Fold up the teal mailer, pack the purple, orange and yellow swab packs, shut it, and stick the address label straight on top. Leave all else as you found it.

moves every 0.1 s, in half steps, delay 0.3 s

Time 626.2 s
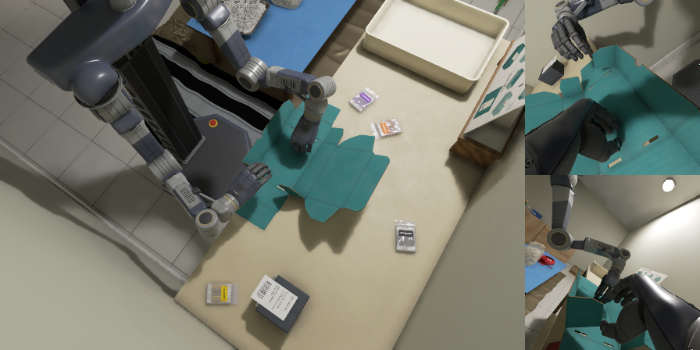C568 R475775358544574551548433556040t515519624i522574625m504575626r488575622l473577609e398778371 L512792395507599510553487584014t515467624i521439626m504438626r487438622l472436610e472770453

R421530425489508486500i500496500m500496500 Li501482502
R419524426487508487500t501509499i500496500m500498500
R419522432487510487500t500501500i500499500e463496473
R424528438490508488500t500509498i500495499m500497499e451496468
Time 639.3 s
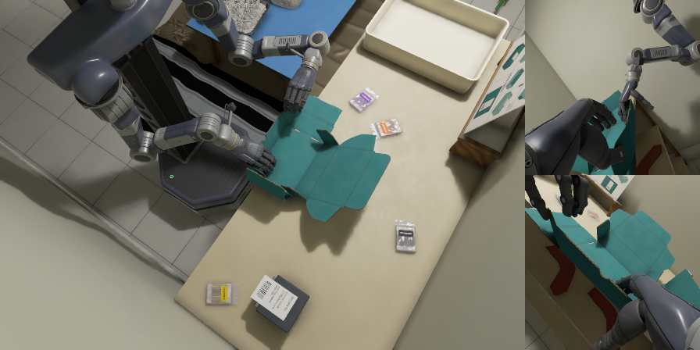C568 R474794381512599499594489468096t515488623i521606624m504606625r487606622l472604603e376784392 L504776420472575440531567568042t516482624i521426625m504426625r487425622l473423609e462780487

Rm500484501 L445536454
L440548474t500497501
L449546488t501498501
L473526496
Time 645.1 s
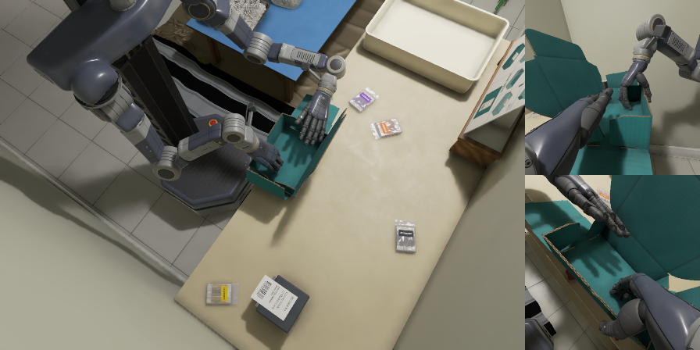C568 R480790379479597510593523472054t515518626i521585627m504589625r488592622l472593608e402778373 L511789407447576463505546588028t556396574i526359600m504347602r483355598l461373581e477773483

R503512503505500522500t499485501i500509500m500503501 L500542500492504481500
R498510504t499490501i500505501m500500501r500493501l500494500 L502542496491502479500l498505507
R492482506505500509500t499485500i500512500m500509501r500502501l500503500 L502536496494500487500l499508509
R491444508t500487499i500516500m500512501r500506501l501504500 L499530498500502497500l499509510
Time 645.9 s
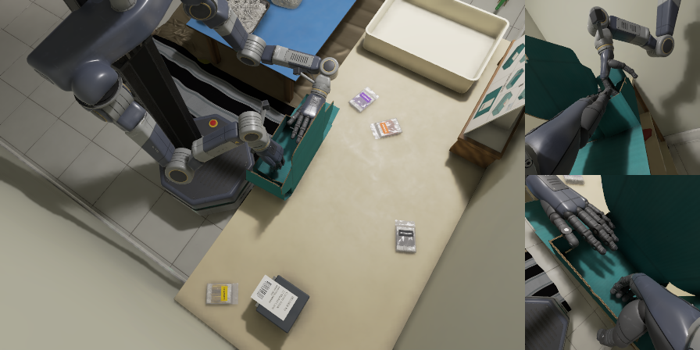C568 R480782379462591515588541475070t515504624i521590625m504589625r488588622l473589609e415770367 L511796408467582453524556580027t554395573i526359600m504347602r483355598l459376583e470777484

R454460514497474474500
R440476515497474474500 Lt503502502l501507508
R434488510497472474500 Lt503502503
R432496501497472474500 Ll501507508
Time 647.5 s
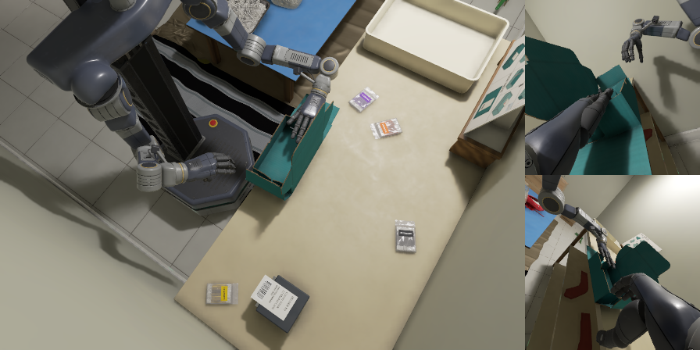C568 R445769357539592505579464549071t515504624i521589625m504589625r488590622l472592608e380784387 L511796408467582452524556579028t556396575i526359600m504347602r483355598l460376584e470777484

R560508438495476475500 Lt501501501
R580508446496480480500e522474423
R595506462497488487500 Ll500508509
R600504478 Lt501501500
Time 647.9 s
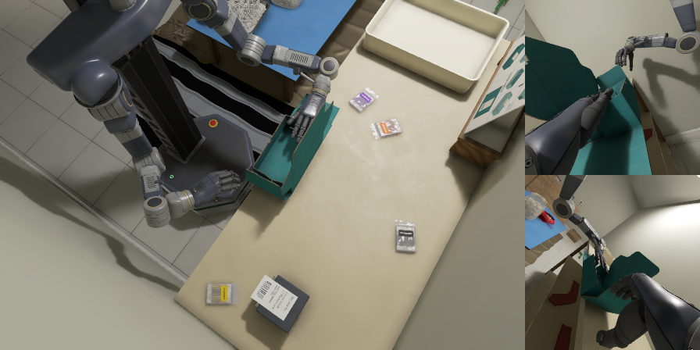C568 R453770343555582513559451564071t515504624i521589625m504589625r488590622l472592608e383782376 L511796408467582452524556579028t556396575i526359600m504347602r483355598l460376584e470777484

R572502493 Ll501510510
R530502502 Ll501511511
Lt501501501
Lt504502501l500507507
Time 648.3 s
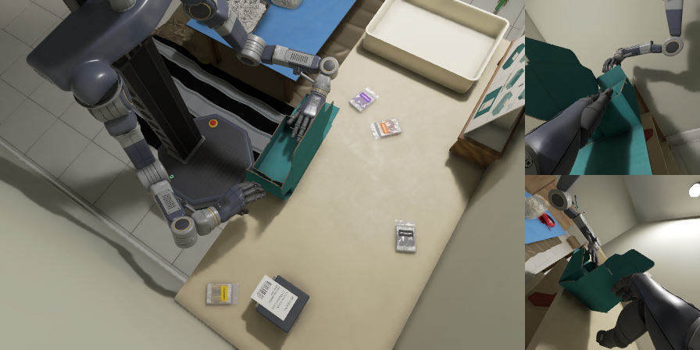C568 R473771335561578517549447569071t515504624i521589625m504589625r488590622l472592608e390776362 L511796408468582452524556579028t555396574i526359600m504347602r483355598l460376583e470776484

hold
R504502505500500500500 Lt503502501
R514504520502498499500 Lt501501502l499506506
R524506539507494497500 Lt502502502
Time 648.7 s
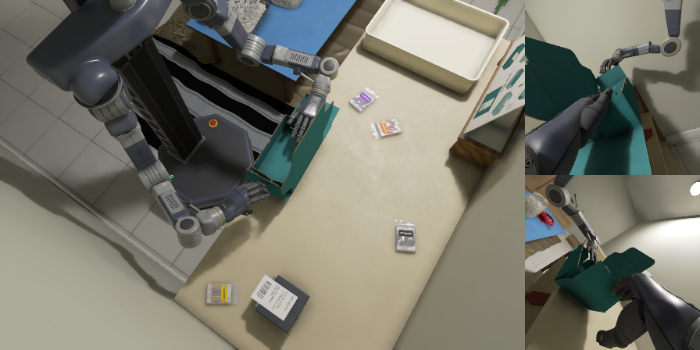C568 R474771335561578516550447569071t515504624i521589625m504589625r488590622l472592608e391776361 L511796408467582452524556579028t556396574i526359600m504347602r483355598l461379587e470776484

R530506550513490494500 Lt501501502l499505506
R530504550518486490500 L494530502506500508500l500505506
R532508549521484491500
R531514547521484491500t500503500i500498500m500498500r500499499l500498501 Lt500501501l500509509
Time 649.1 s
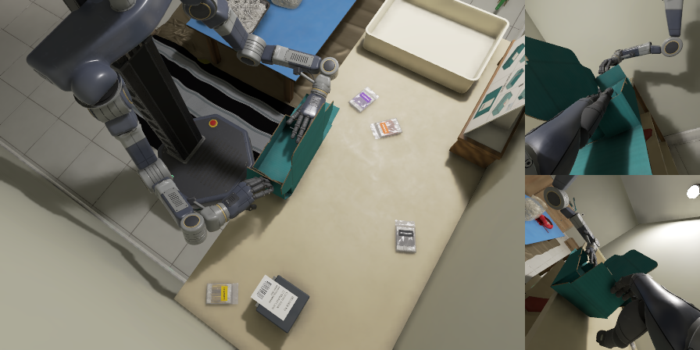C568 R478771341562576521546444568070t515504624i521589625m504589625r488590622l472592608e392776362 L511796408467582453524556579028t556396574i526359600m504347602r483355598l460378586e470776484

R531520547522486490500t501506500i500497500r500498499 Lt500501501l500510510
R531524547520488489500t501515500i500492500m500496500r500498500 Lt500501501l500511510
R524524539507490497500t501500500i501500500m500499500 Ll500508507
R518520529495494507500t500498500i501500500m500498500r500498500l500498500 Ll499507506
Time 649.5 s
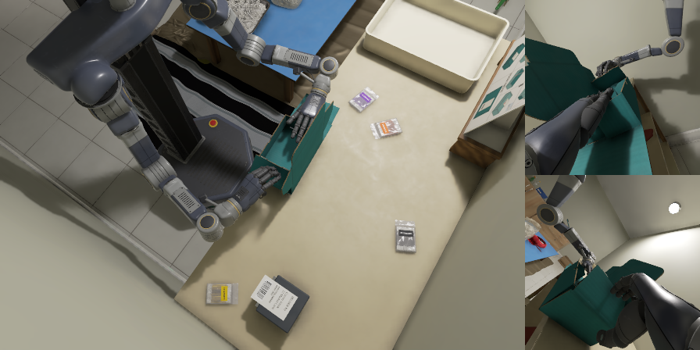C568 R484773351564567539534430563068t515505624i521588625m504589625r488589622l472591609e394776364 L511795408468581452524556579029t556397575i526359600m504347602r483355598l460376584e470777484

R513516523483498517500i500501500r500498500 Lt499500500l499507506
R514514520475498523500t500499500 Ll499507506
R511514517469498525500t501501500 Lt502500500l499507505
R510516512468498524500t501500500i500497500m500497500r500498500l500497500 Lt503501500l499506504
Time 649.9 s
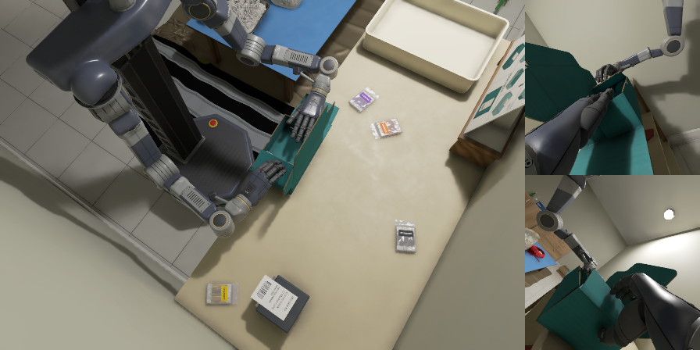C568 R488777358561565545531428563063t514508624i521586625m504586625r488587622l473588609e397776365 L511795408468581451525557579029t556397575i526359600m504347602r483355598l460377586e470777484

R508516509468496524500t501509500i500496500r500494500l500494500 Lt502500500l500508506
R506514508468496524500i500496500 Lt500501502l500506504
R505522506467498526500t501509500i500495500r500495500l500496500e510484474 Ll499504503
R507530505469500528500t500507500i501493501m500498500r500496500l500497500e510484477 Ll499502502
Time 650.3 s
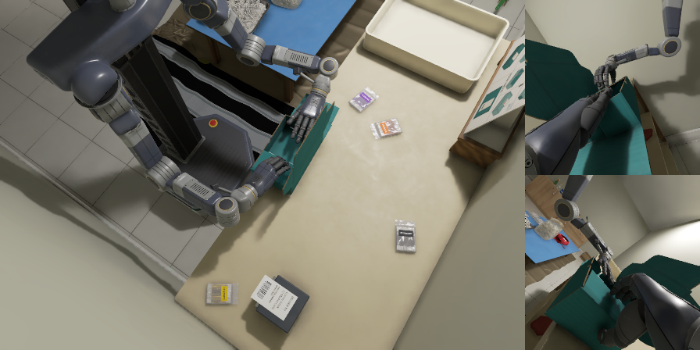C568 R490780360548583530540450577063t515507624i521585625m504584625r488585622l473586609e399775363 L511796408467581452524556579028t555395573i526359600m504347602r483355598l460379586e470777484

R507528502471502528500t501507500i501495500m500497499l500497500e514482479 Lt501502503
R507530502476504530500t500506500i500495500m500497500r500497500l500497500 Ll499503504
R506530501483504527500t500506500i500496500m500497500r500496500l500497500 Ll499502504
R506528498489502522500t500506499i500496500m500497500l500496500 Lt500502503l499503505
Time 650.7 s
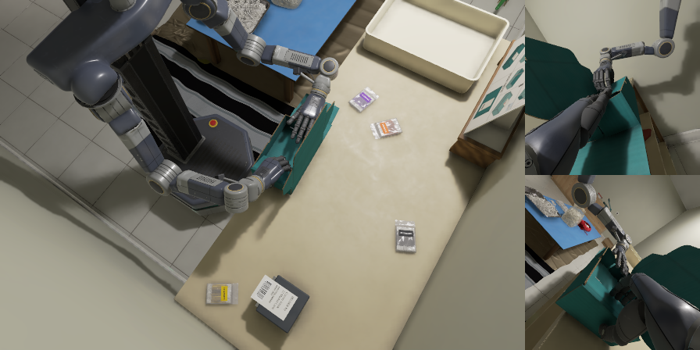C568 R490784360530595510546477586052t515514624i521581625m504582625r488578622l473580609e402771358 L511796408466581453523556580027t555395573i526359600m504347602r483355598l460379585e470776484

R503524495494502518500i500495500m500496500r500496500l500496500 Lt500502504
R501520494497502515500t501505500i500495500m500496500r500497500 Ll500505506
R501514494498500510500i500495500r500497500l500497500
R501510494t500504500i500495500m500497500r500497500l500497500 Ll500505506
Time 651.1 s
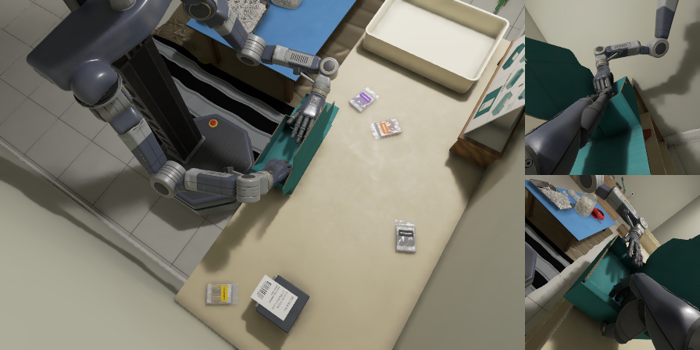C568 R490789359512599498550495586043t515520624i521577625m504578625r488574622l473576609e407767355 L511796408466582453523556580028t556396573i526359600m504347602r483355598l460376583e470776484

R501506494500500503500t500504499i500495499m500496499r500496500l500496500 Lt500502503
R501504494t500504499i500495499r500499500l500496500
R501502494m500497500r500499500 Lt499502503l500506507
R499500496498498501500t500503500i500496500r500499500 Lt500502503
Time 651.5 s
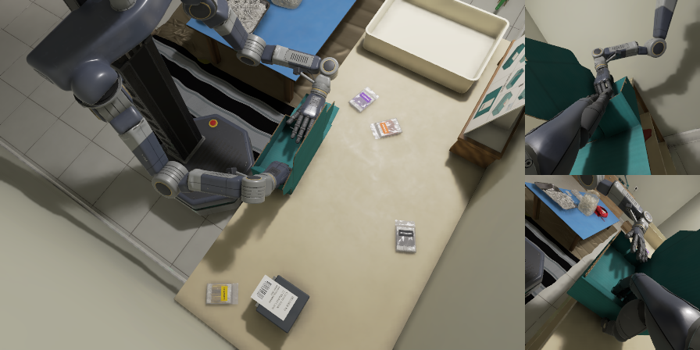C568 R490791358506600497550499586034t515524624i521573625m504574625r488571622l473572609e409766354 L511796408466581453523556580028t556396574i526359600m504347602r483355598l460376583e470776484

R499498496t500504500i500495500m500497500 Ll500506508
R500498497500498500500t500505499i500493499m500496499r500498499l500498500 Lt500501503l500507508
R500498497500498500500t500506499i500492499m500495499l500497500
R500496497500496500500t500507498i499491498m500495499 Lt500501502
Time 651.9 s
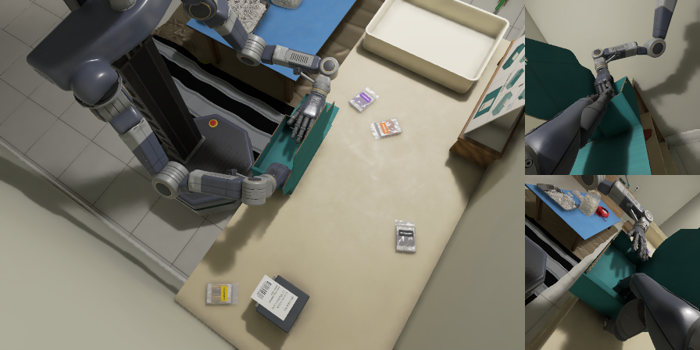C568 R489792357504600497550500587028t516528623i521571625m504572625r488570622l473569609e409765354 L511796408467581453523556580029t555396575i526359600m504347602r483355598l460376584e470776484

R500496497t500507498
R500498497500496500500t500507498i499491498m500495499l499498500 Lt501502502l499507507
R500500497t501507498i500491498 Lt501502502
R500504500t501507498i500490498m500495499r500499500l500498500 Lt500501501
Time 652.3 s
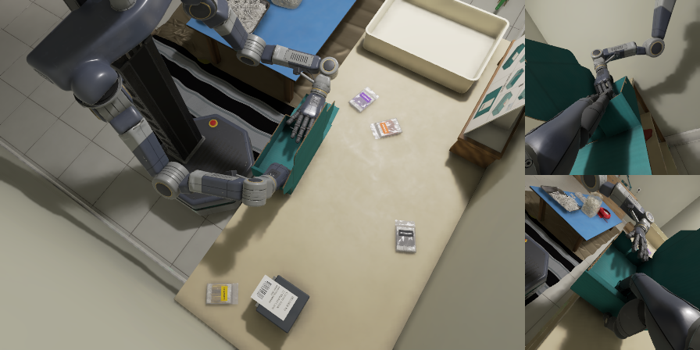C568 R489791356504600498548500588019t516533622i521568625m504568625r488568621l473566609e410764353 L511796408467581452524556579029t556397575i526359600m504347602r483355598l460377585e470776484

R500506500t501508498i500490498m500495499l500498500 Lt500501501
R501506502t500509498i500490498 Lt500501501
Rt501511497i500489497m500495499r500499500l500498500 Lt499500501
R501502502t501513495i499488496m500494498l500498500 Lt502501501
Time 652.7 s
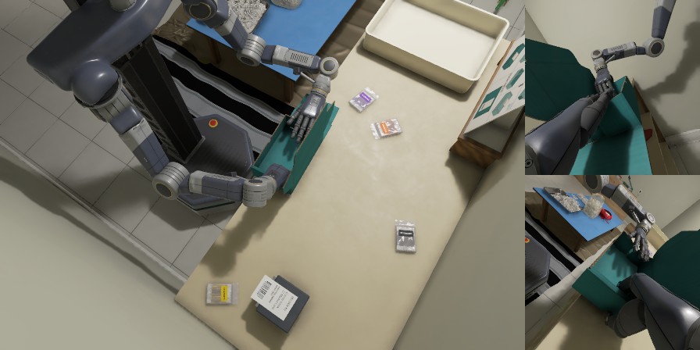C568 R489791356504600498546500589014t516536622i521565625m504565625r488568621l472564609e410764353 L511796408467581452524556579029t555396575i526359600m504347602r483355598l460378586e470776484

Rt501514495i499487496m500493498r500499500l500498500 Ll499505506
Rt501515495i499486496r500499500 Lt501501502
Rt501516494r500499500
Rt502517493i500487496m500494498r500498500l500499500 Ll499506507
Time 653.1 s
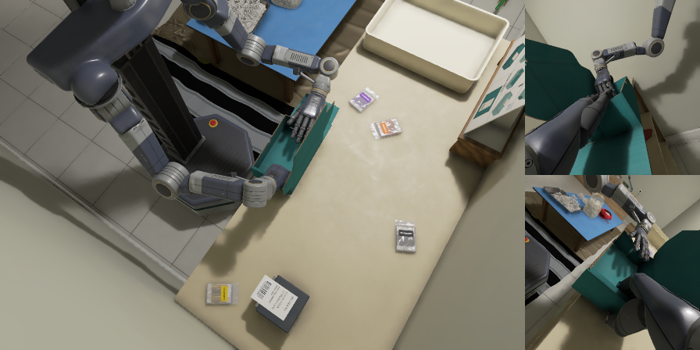C568 R489792356504600498547500589012t516537622i521564625m504564625r488566621l472562609e410764353 L511796408467581452524556579028t555396574i526359600m504347602r483355598l460378585e470776484

Rt502518493i500488496m500495499l500498500 Lt501501501
Rt502519492i500488496m500495499r500498500
Rt502520492r500498500l500498500
Rt502522490i499486495m500494498l500498500 Lt501501501l500508509
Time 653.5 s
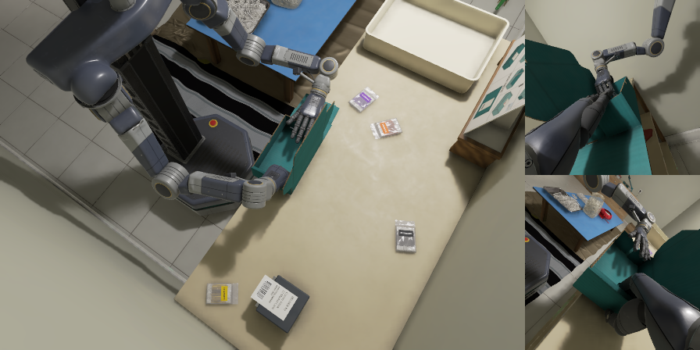C568 R488792355504600498547500588005t516540622i521559624m504559624r488565621l472560609e410764353 L511796408467581452524556579029t556396575i526358600m504347602r483355598l459375582e470776484

R504500505t502523489i499485494m500493497r500498500l500498500
R502498506t502524488i499484494r500498500l500498500
R502496506t503525488m501493497r500498499 Ll500508508
Rt503527487i498483493r500497499 Ll500509509
hold
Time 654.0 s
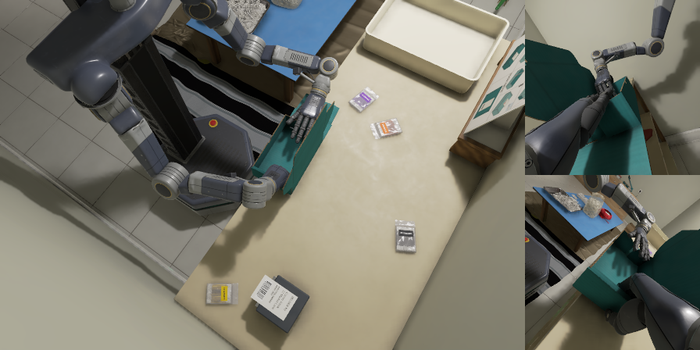C568 R488792355504600498547500588004t516540622i522559625m504558624r488562621l472558609e410764353 L511796408467581452524556579029t557396574i526358600m504347602r483355598l460376584e470777484

Rt503528486i498482493m500492497l501498499 Lt500501502
Rt503529484i499482492r500499500 Ll499508507
hold
Rt503526487i500484493m501493497l500499500 L492526496t499501502l499508507
Rt502521491i500486495m501494498 L487518490t501502502
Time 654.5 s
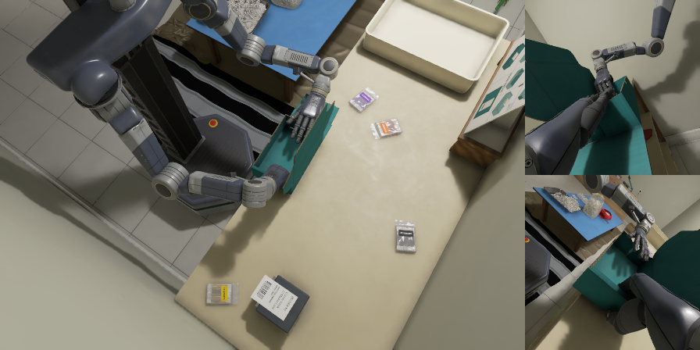C568 R488791355504600498547500589004t516540622i520558625m504558625r488559620l472557609e410764353 L511796408467581452524556579029t557396574i526358599m504347602r483355598l461378586e470776484

Rt502518493i500488496m500495498r500500501 L486482489t500502502i501498497l499505506
Rt501516494i499490496m500496498 L488438492t500501501e511496501
R501500504t501513494i499491496m500497498 L492400499t499499499l501499500
Rt500507498i499494498m500498499 L490390510l501495495
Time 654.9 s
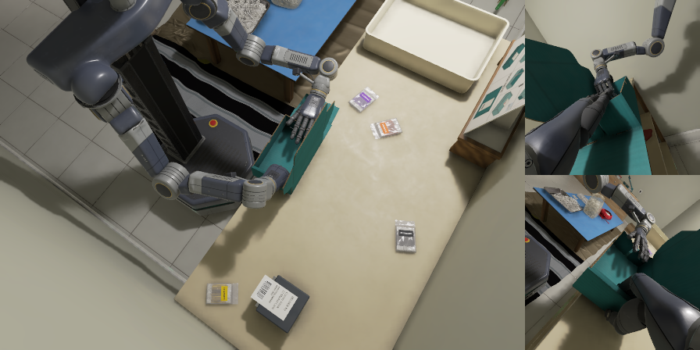C568 R489791355504600498546500589004t516540622i521558625m504558625r488559620l472557609e410764352 L510796407467582453523556580029t555396575i526358599m504347602r483355598l460381588e470777484

L490406513l501494494
Ri500494498 L493428511l500494494
Rt500509497i500493498m500497499 L498458507
hold
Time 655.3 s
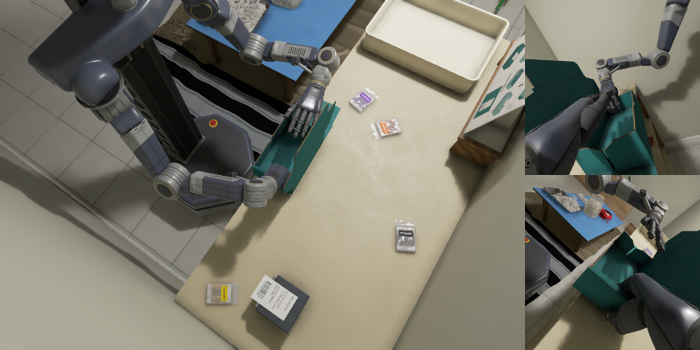C568 R489791356504600498546500589005t516539623i521559625m504559625r488559621l472557609e410764353 L508777406465582455522554581029t555397575i527359600m504347602r483355598l460383591e472776485

hold
hold
hold
hold
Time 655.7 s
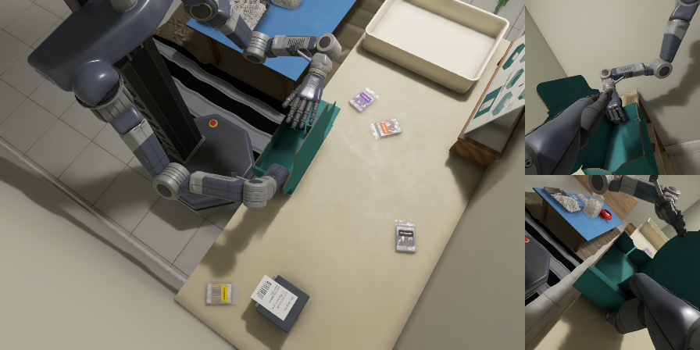C568 R489791356504600498546500589005t516539623i521559625m504559625r488559621l472557609e410764353 L507767407465582455522554581029t555396575i527359600m504347602r483355598l460377585e475774485

L498502504
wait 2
Li499500500
Lt507504502i499504503m500501501
Lt522527516i498513511m500510509r500504504l501501501
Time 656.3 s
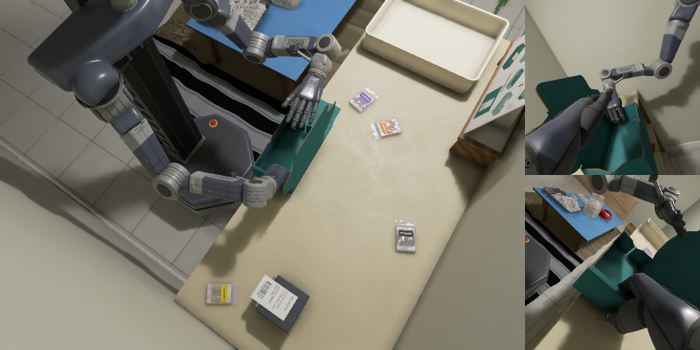C568 R489791356504600498546500589005t516539623i521559626m504559625r488559621l472557609e410764353 L507767407464582455522554581029t555396575i527359600m504347602r483355598l460377585e475774485

Lt518556535i497520516m500524518r502515513l503505506
Lt489582545i496526516m500534519r503521516l507510511
Lt443590533i497520510m500533513r504525516l510515514
Lt447562516m500521506r503517509l508511509
Lt462534500m500512502r502516507l504506505
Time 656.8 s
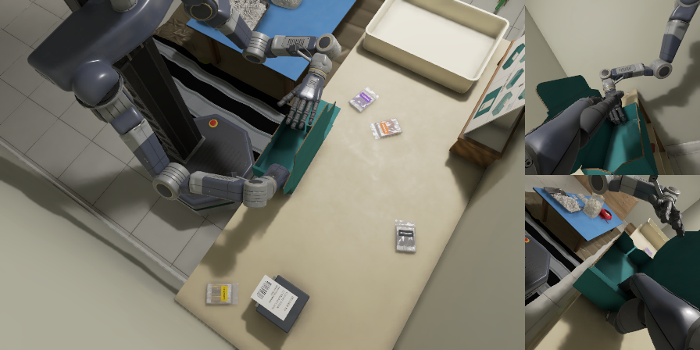C568 R489791356504600498546500589005t516539623i521559626m504559625r488559621l472557609e410764353 L507767407464582455522554581040t575420590i524374614m504358612r483361603l461378587e475774485

Ll502503502
Rt499507497i500494498 L498502501t493498500i500501500m499505500r500509502l501503502
R500500503t500503499i500498499m500499500 L480500491503488500500t497487501i500509500m499512500r500513501l501509505
Rt500499500i500501500m500501500l500501500 L457498478507472499500t498485501i500509500m500513500r500512500l501509505
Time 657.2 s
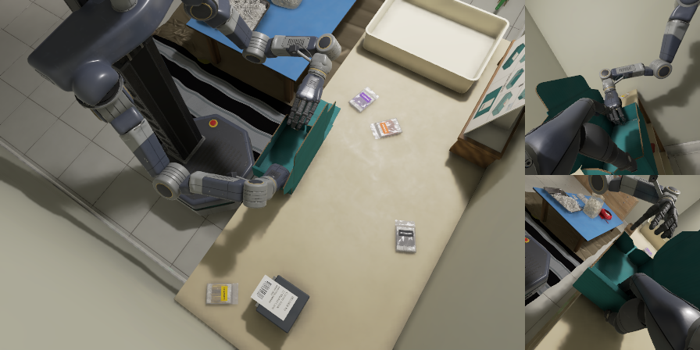C568 R489791356504600498546500589005t516539623i521559626m504559625r488559621l472557609e410764353 L507767407464582455522554581096t522507625i521398625m505391625r487387619l471394601e475774485

Rt500498500i500502500m500502500r500502500l500502500 L446496472509464498500t499488500i500507499m500512500r500512500
Rt500498500i500502500m500502500l500503500 L445494470507462499500t500490499i500508499m500512500r500511500l501508503
R500500503 L445494470507462499500t500490499i500510499m500512500r500512500l500510503
L446494469507462499500t500494500i500510500m500511500r500511500l500509502
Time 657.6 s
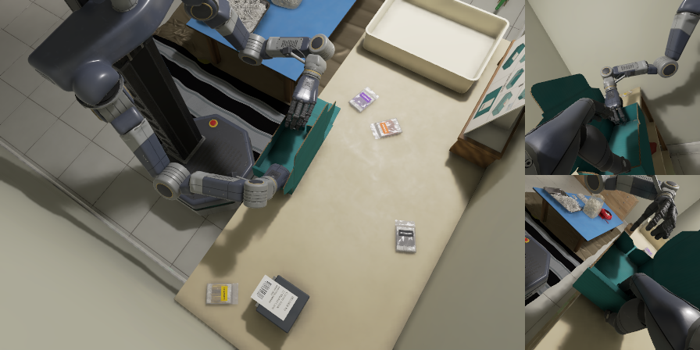C568 R489791356504600498546500589007t516538623i521560625m504559625r488559621l472557609e410764353 L503767405469583454514552584079t515499625i521407626m504403625r487402622l472402605e469777485

L448496468507462499500t500496500i500505500m500505500r500505500l500507501
Rm500500499 L451500465507462499500i500501500m500499500r500504500l500505500
Rt500502499 L454504463507462499500t500493500i500503500m501500500r500502500
L457506460507462499500t500499500i500501500m500501500
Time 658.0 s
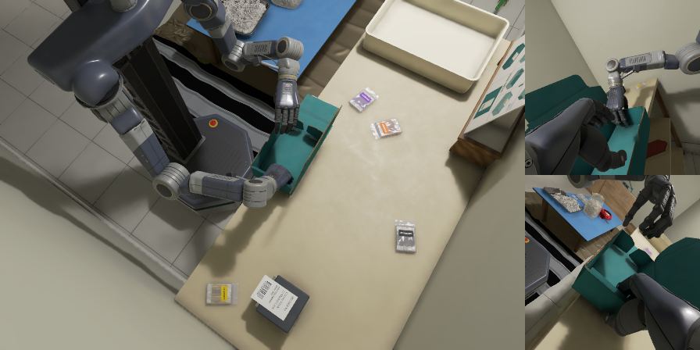C568 R489791356504600498546500589013t516535624i521563626m504562626r488561621l472560609e410764353 L491765397483586452489546588055t515487624i521418625m504418625r487417622l472413609e454782483

L460508458507462499500t500494500i500505500m500504500
Rt500503499i499498499 L463510455507462499500t500503500i500499500m500502500
L467512452509462498500i500499500
L468514451509462498500
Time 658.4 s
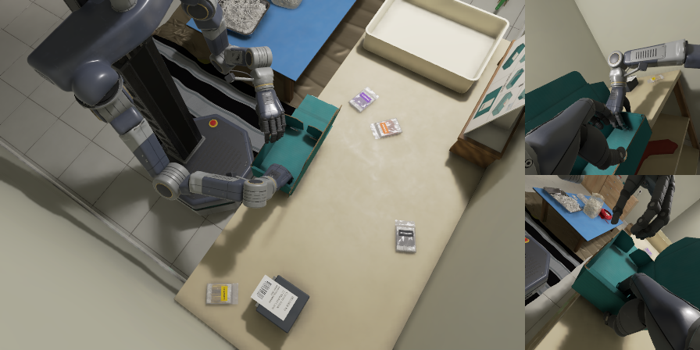C568 R489791356504600498546500589013t516535623i521563626m504562625r488561621l472560609e410764353 L481765388497589455464541584048t515483624i521421625m504419625r487420622l472418609e444784482

Rt499499501i500498500r499498500l500501500 L471516451507462499500
Rt500504499i500496499r499496500l500499500 L472514450507462499500
Rt501510497i500493498m500498499 L479508465504472499500e557472421
Ri500494498r501499500 L490502485502484499500
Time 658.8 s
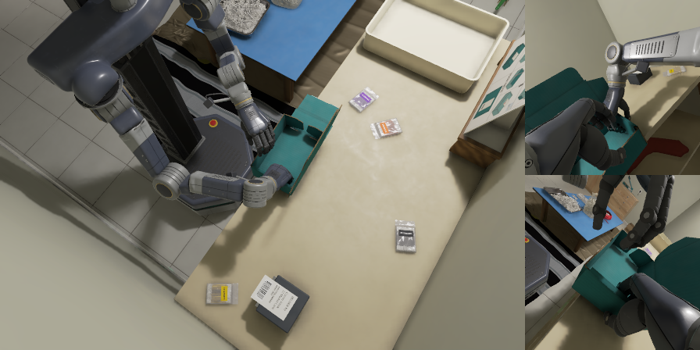C568 R489791356504600498546500589012t516535623i520562625m504562625r488561621l472560609e410764353 L474768377509592462443536573049t515485624i521421625m504421625r487420622l472418609e451783477

Rt501507498r501499500 L500502500500494500500
Rt500504499i500497499r501498500 L501502504
R500500503t500503499r500498499
Rt500502500i500498500m500500501
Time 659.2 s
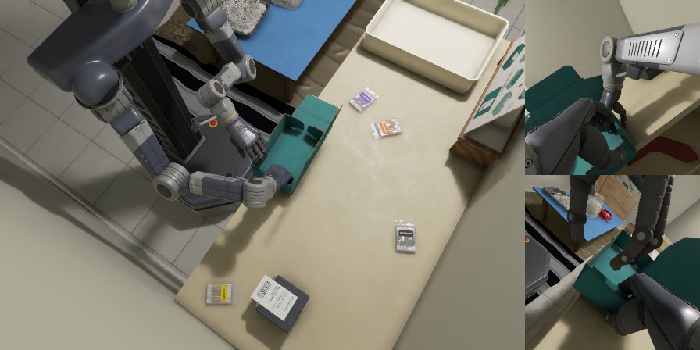C568 R489791355504600498546500589008t516538623i520560625m504561624r487558621l472559609e410764353 L469769369517593468429534561050t515486624i521421625m504421625r487420622l472418609e461779465

Rt500501500r500499500
Ri500499500r500501500l500499500
Rt500501500l500498500
R498500501t500500501r500499500
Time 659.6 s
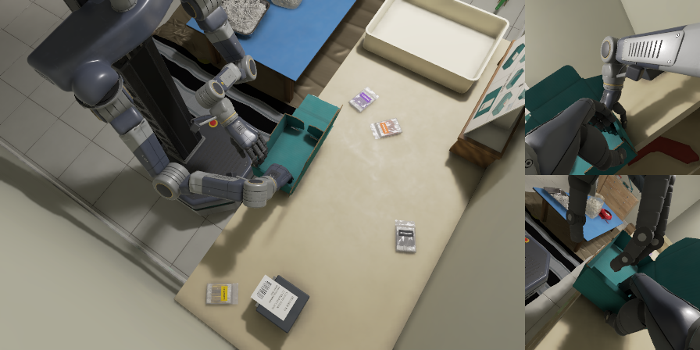C568 R489791356504600498546500589008t516537623i521560625m504560624r488558621l472559609e410764353 L469769369517593467429534561050t515486624i521421625m504421625r487420622l472418609e461779465

Rr500501500
hold
R500500503m500499500r499500500l500499500
Rr500501500
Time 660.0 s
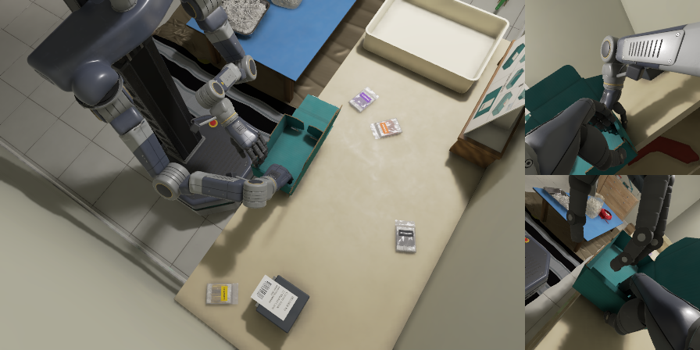C568 R489791355504600498546500589010t515536624i521560625m504561625r488558622l472557609e410764352 L469769369517593467429534561050t515486624i521421625m504421625r487420622l472418609e461779465

Rt501505498i500497500m500498500r500499500 L500512500
Rt501509497i500495499m500498499 L501536489500502500500
R500502503 L500552484
Rt501508497m501498499l500499500 L501546492
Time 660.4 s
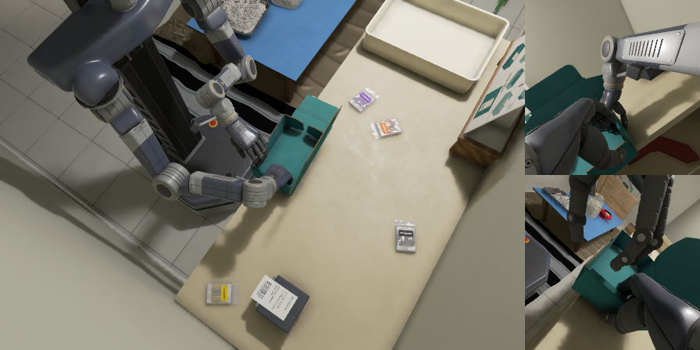C568 R489791355504600498546500589011t515535625i521561625m504560625r487559621l472556609e410764352 L470769369517593467429534561050t515486624i521421625m504421625r487420622l472418609e461779465

L500536500
Rr500499500 L498538504
Ri500496499m500498500 L498548504m499499502
L501556504m499502502
